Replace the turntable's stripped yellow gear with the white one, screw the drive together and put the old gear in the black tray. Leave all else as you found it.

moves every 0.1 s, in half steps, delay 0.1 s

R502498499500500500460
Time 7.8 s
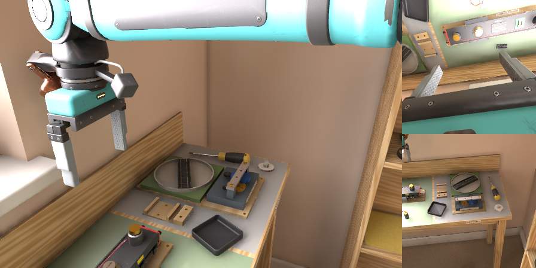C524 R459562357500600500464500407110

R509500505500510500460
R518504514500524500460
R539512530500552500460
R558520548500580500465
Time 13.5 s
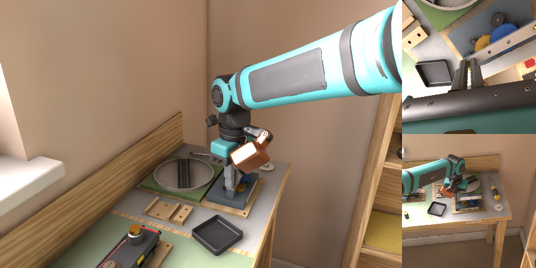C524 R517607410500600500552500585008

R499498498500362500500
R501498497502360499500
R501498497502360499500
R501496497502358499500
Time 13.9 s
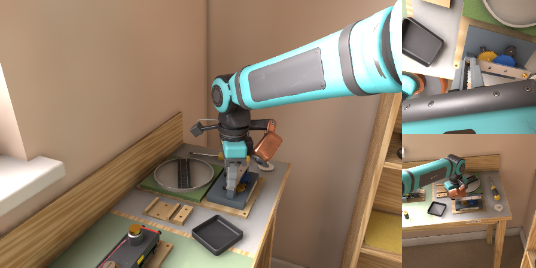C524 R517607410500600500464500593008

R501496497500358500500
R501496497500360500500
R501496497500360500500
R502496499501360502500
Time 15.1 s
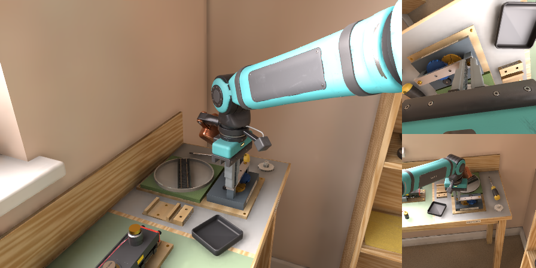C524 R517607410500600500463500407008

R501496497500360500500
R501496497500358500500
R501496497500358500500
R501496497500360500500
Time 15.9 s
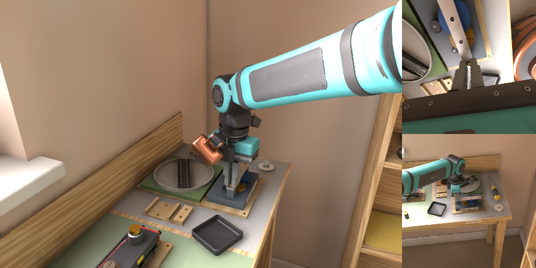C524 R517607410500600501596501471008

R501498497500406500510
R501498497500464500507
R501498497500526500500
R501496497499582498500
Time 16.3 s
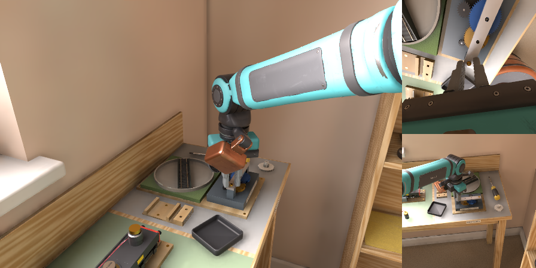C524 R517607410500600500599500517015

R501496497500616500500
R501496497500632500500
R501498497501638502500
R501498497500640500500
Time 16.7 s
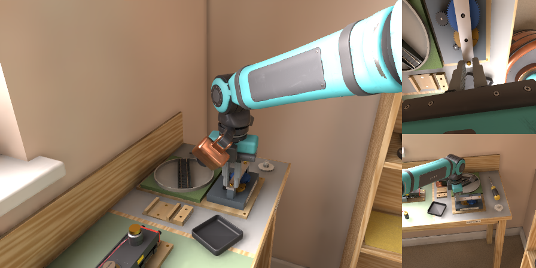C524 R517607410500600500588500453015

R501498497500642500500
R501498497500642500500
R501498497501640502500
R502496499501640502500
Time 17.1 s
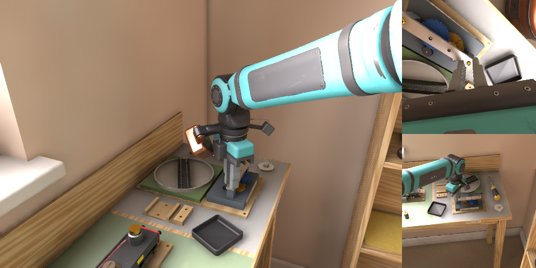C524 R517607410500600500524500403015

R502496499501640502500
R500496500500640500500
R499498498500640500500
R501498497500640500500
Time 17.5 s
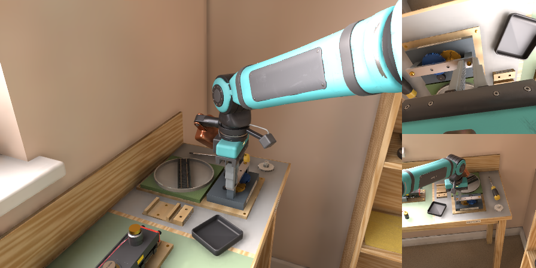C524 R517607410499600500445500416015

R501498497500640500500
R501496497500640500500
R501498497500640500500
R501498497500640500500
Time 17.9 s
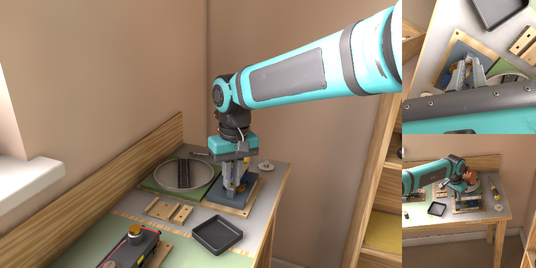C524 R517607410499600500401499484015

R501498497500640500500
R501496497499640498500
R501498497499640498500
R502498499500640500500
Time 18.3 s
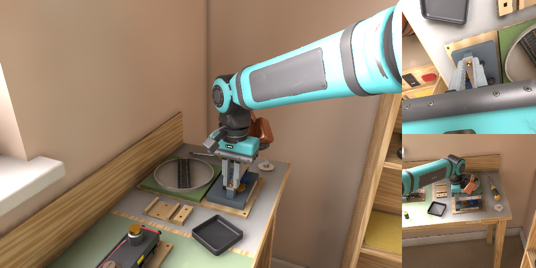C524 R517607410500600500422500562015

R500498500500642500500
R501496497500642500500
R501496497500640500500
R501498497500640500500
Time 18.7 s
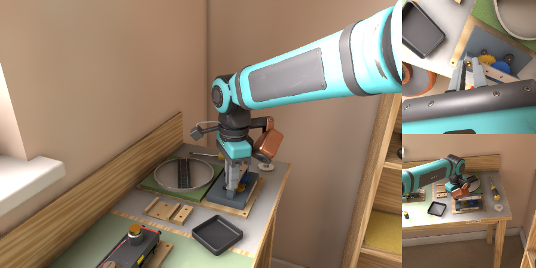C524 R517607410500600500493500600015

R501498497500638500500
R499498498498622501500
R501496497501598502500
R502496499501562502500
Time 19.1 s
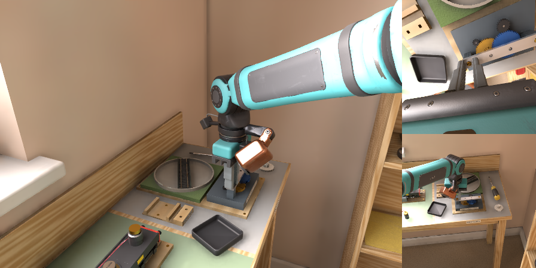C524 R517607410500600500565500576015

hold
R501498497500510500500
hold
hold
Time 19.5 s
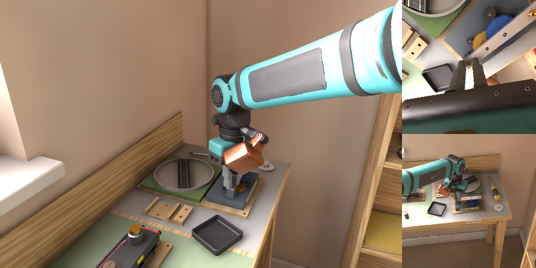C524 R517607410500600501579500561015

hold
R502496499500500500485
hold
hold
hold
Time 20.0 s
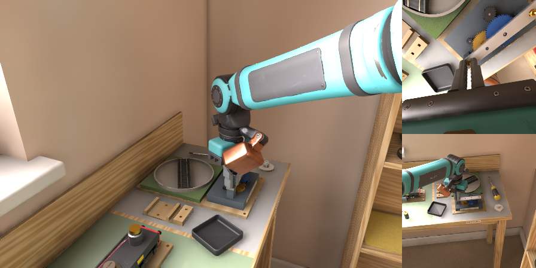C524 R517607410500600500579500561008

R499498498500486500500
R499498498500458500500
R499498498500424500500
R499498498500394500500
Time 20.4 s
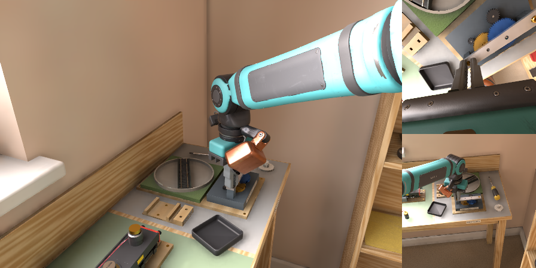C524 R517607410500600500565500576008

R499498498500374500500
R499498498500362500500
R499498498501360502500
R499498498501358502500
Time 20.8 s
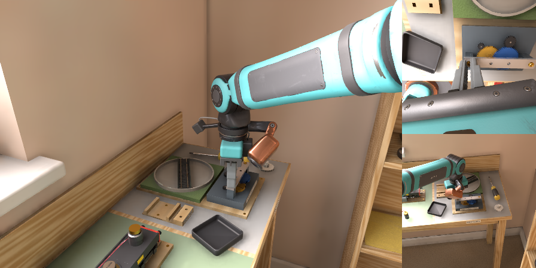C524 R517607410500600500494500600008

R499498498501358502500
R501498497503358501500
R501498497503358501500
R501498497503358501500
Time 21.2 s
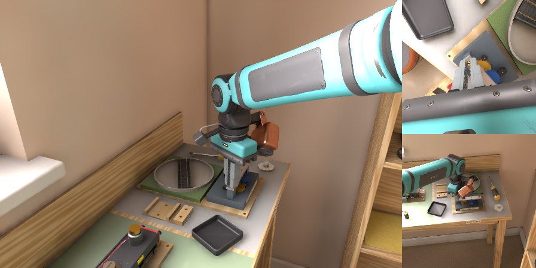C524 R517607410500600500422500563008

R501498497500358500500
R501498497500360500500
R501498497500360500500
R501498497500360500500
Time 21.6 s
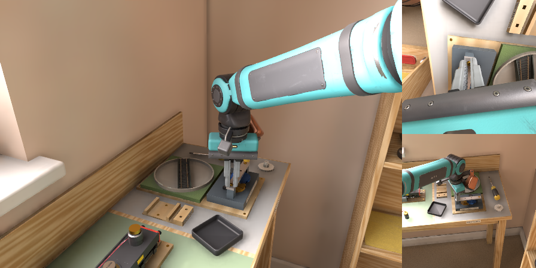C524 R517607410500600500401500485008

R501498497500360500500
R501498497500360500500
R501498497501360502500
R501498497500360500500
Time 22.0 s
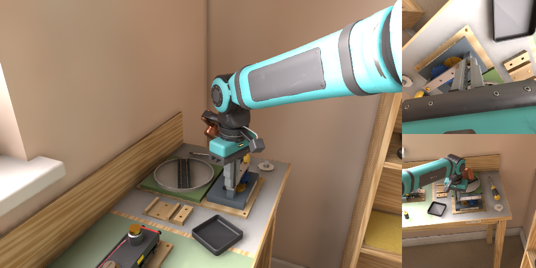C524 R517607410500600500444500417008

R501498497500360500500
R501498497500360500500
R501498497500360500500
R501498497500360500500
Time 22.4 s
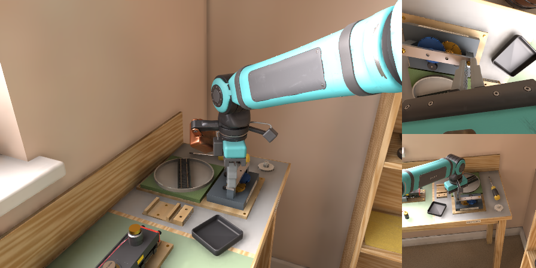C524 R517607410500600500524500403008

R501498497500360500500
R501498497500358500500
R501498497500358500500
R501498497500360500500
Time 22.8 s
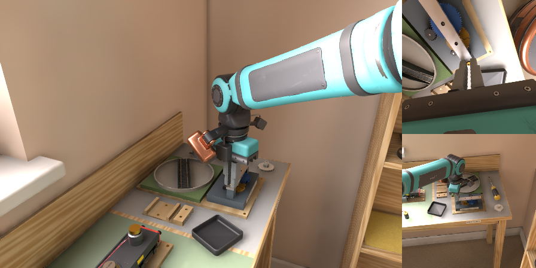C524 R517607410500600500588501452008

R501498497499370498500
R501498497499388498500
R501498497500434500510
R501498497500494500507
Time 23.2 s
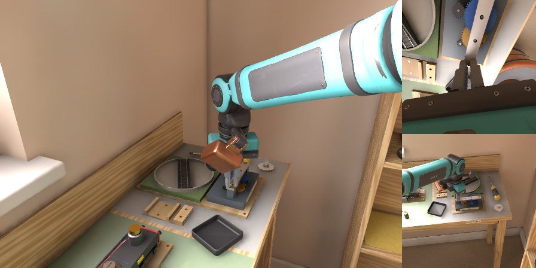C524 R517607410500600500599500517018

R502498499500556500500
R502498499500602500500
R499498498500626500500
R501498497500636500500
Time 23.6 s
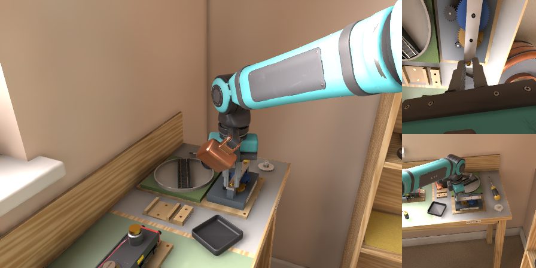C524 R517607410500600500596500472015

R501496497500640500500
R501496497500640500500
R501496497500642500500
R501498497500640500500
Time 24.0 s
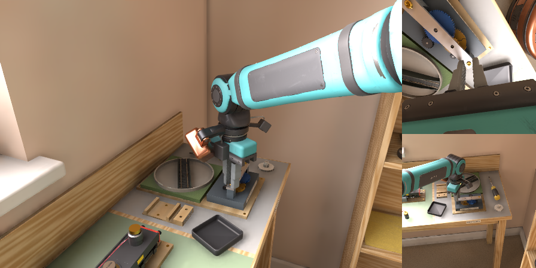C524 R517607410500600499534499406015

R501498497501640502500
R502498499503640501500
R502496499502640499500
R502496499500640500500
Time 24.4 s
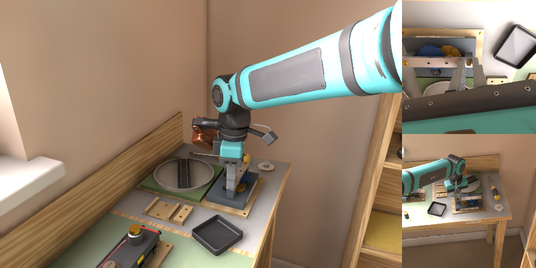C524 R517607410500600500464500407015

R499496498500640500500
R501498497500640500500
R501498497500640500500
R501498497500640500500
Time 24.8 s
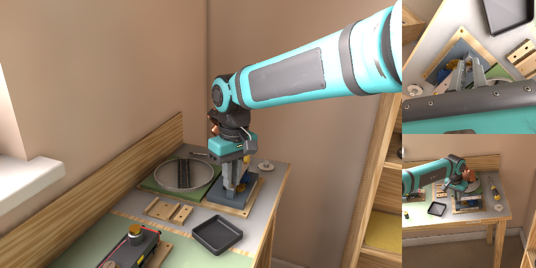C524 R517607410500600500407500464015

R501496497500642500500
R501496497500642500500
R501498497500640500500
R501498497500640500500
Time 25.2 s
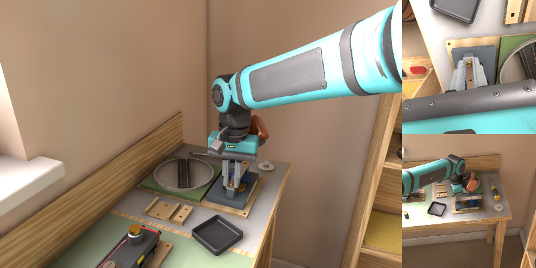C524 R517607410499600500411499545015

R500498500500640500500
R502496499500640500500
R501496497500640500500
R501498497500640500500
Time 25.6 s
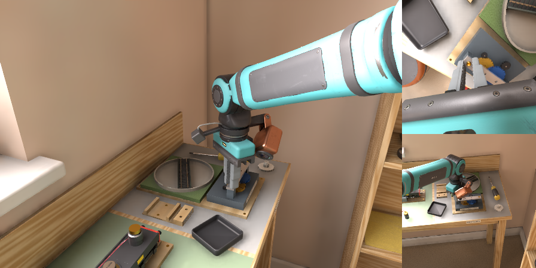C524 R517607410500600501483499599015

R501498497498640501500
R501498497498640501500
R501496497498630501500
R501496497500612500500
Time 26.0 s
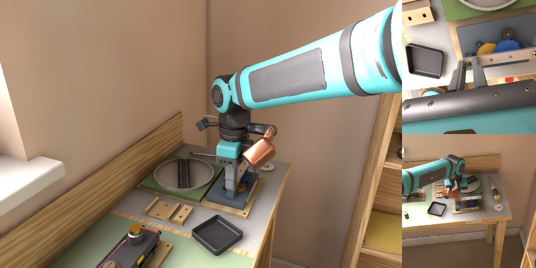C524 R517607410500600500551500586015

R500498500500582500500
R500498500500546500500
hold
R501496497
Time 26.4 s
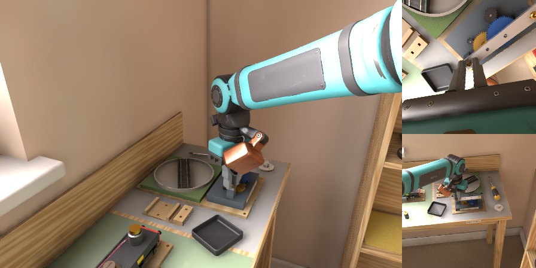C524 R517607410500600500579500562015

hold
hold
R501498497500474500485
R501498497500442500500
R501498497500406500500
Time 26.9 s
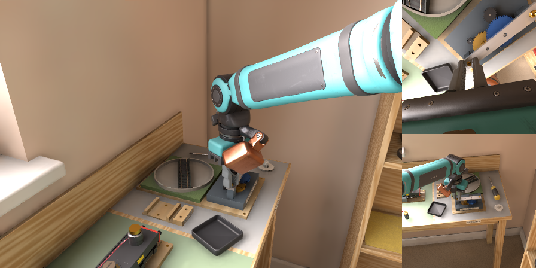C524 R517607410500600500574500567008

R501498497500382500500
R501498497500368500500
R501498497500362500500
R501498497502360499500
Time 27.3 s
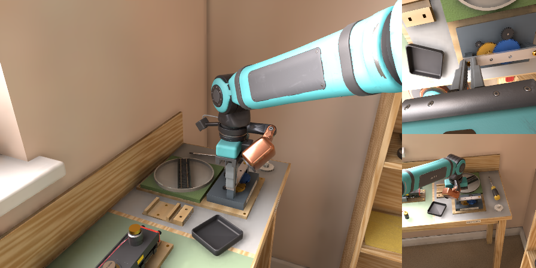C524 R517607410500600500515500599008

R501498497502358499500
R501498497500358500500
R501498497500360500500
R501498497500360500500
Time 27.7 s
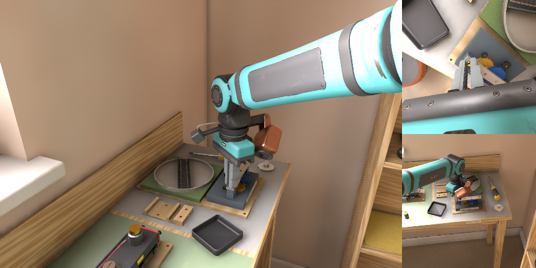C524 R517607410500600500437500577008

R502498499501360502500
R502498499501360502500
R501498497501360502500
R499498498503360501500
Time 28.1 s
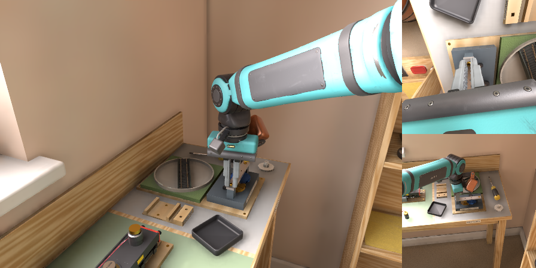C524 R517607410500600500400500506008

R499498498503360501500
R499498498500360500500
R499498498500360500500
R499498498500360500500
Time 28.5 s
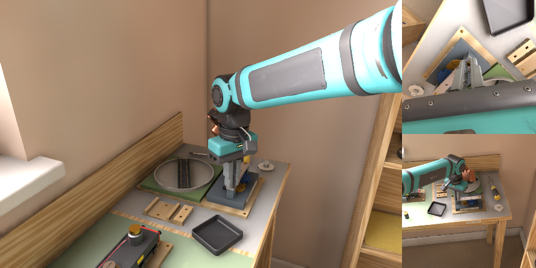C524 R517607410500600500428500430008

R499498498501360502500
R499498498501358502500
R499498498499358503500
R499498498498360501500
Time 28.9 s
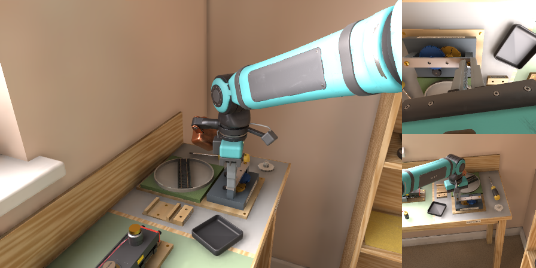C524 R517607410500600500514500401008

R501498497500360500500
R501498497500360500500
R501498497500360500500
R501498497500360500500
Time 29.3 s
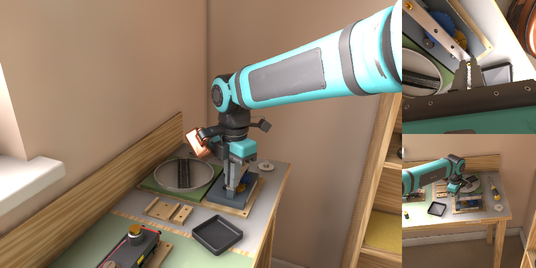C524 R517607410500600500576500435008

R501498497500362500500
R501498497500378500500
R501498497500406500510
R501498497500464500507
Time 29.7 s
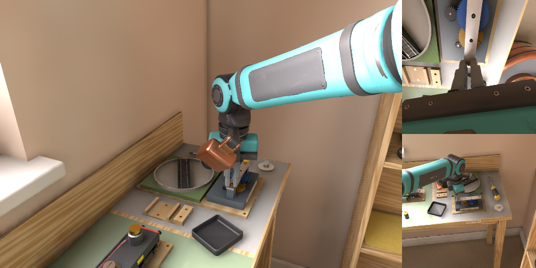C524 R517607410500600500600500507008

R501496497500526500500
R501496497500582500500
R501496497500616500500
R501498497500632500500
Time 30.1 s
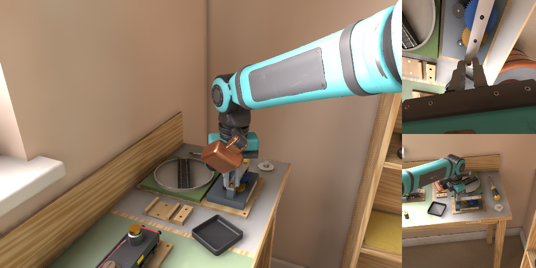C524 R517607410500600500600500491015

R499498498498638501500
R499498498500640500500
R502496499500642500500
R501496497500640500500
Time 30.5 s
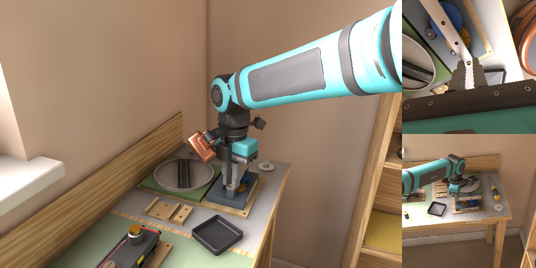C524 R517607410500600500562500421015

R501496497501640502500
R501496497501640502500
R501498497500640500500
R502498499500640500500
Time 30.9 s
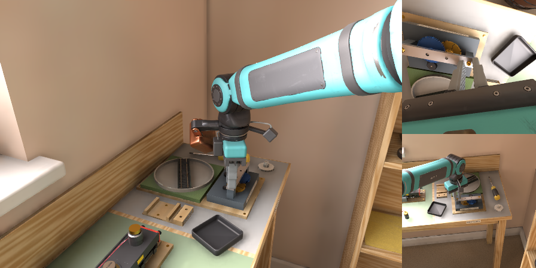C524 R517607410499600500483500401015

R502498499500640500500
R501496497502640499500
R501496497500640500500
R501496497500640500500
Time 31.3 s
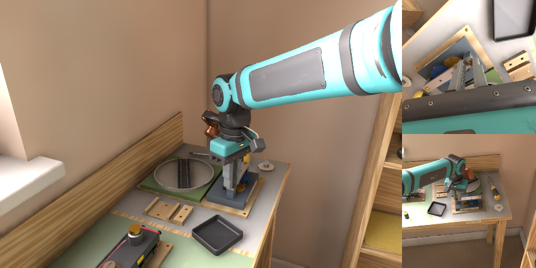C524 R517607410500600500416500445015

R501498497500642500500
R501498497500642500500
R501498497500640500500
R502498499500640500500
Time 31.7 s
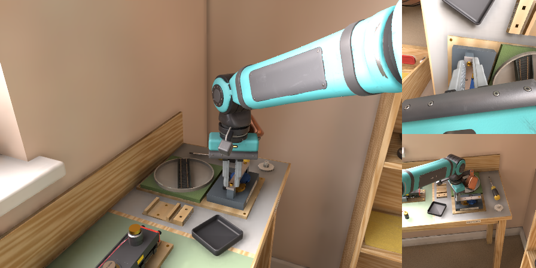C524 R517607410499600500403499526015

R502498499500640500500
R501496497500640500500
R501496497500640500500
R501496497498640501500
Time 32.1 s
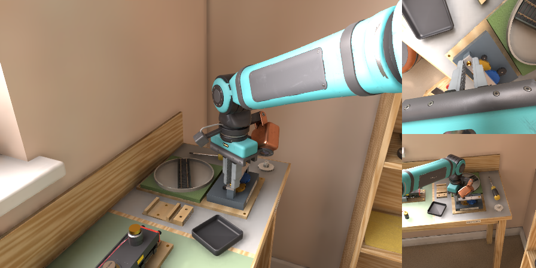C524 R517607410500600501453499588015

R501498497498640501500
R499498498498640501500
R499498498500638500500
R501496497500622500500
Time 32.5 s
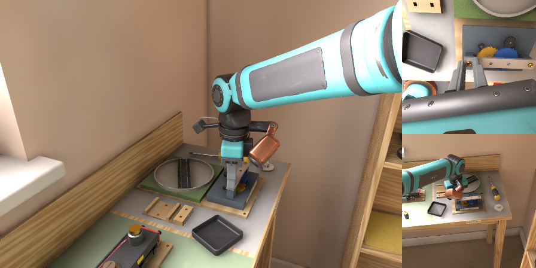C524 R517607410500600500534500594015

R501496497500600500500
R501496497500562500500
R502498499500530500500
hold
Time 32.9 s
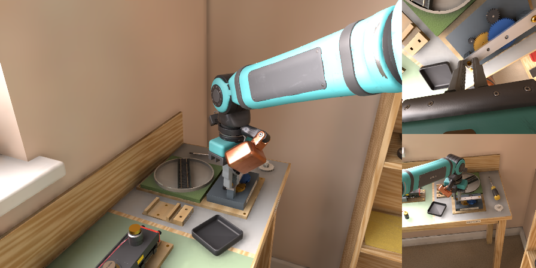C524 R517607410500600500578500563015

hold
hold
R501496497500474500485
R501496497500442500500
